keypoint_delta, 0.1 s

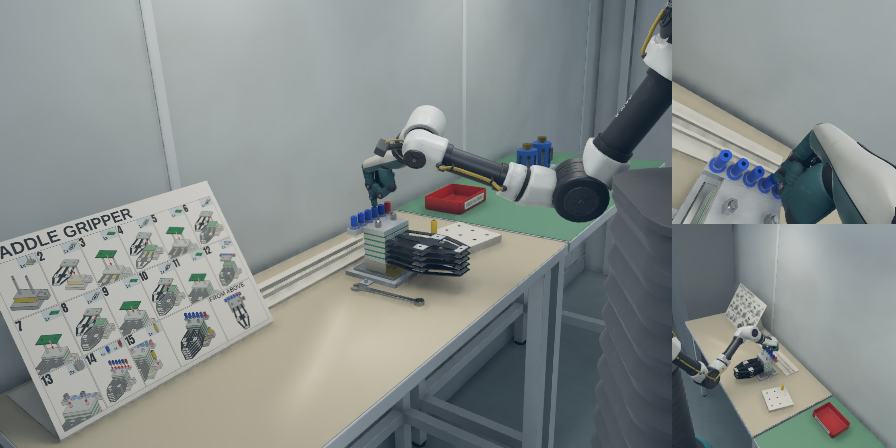R 61 390 1260, -12 98 14, -65 -18 74, 0, tips 21 44 80, 18 46 124, 6 44 74, -10 40 67, -23 39 60. Base. Camera 1394, -2 33 94, 100 7 0

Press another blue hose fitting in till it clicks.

R486492483500500500500500500t500500500i500501500m500500500r500499500l500500500 B500500500
